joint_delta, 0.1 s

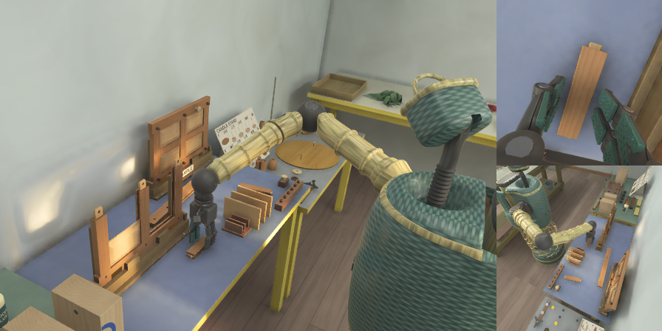R joints 104 30 66 103 99 71 -19, 726 -38 37, 0 0 -100, 100 -4 0, 51. Torso joints 528. Base. Camera 88 1049 995, 36 -81 -46, -89 -45 8

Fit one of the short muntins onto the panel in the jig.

R498500498501497497502500 B500500500
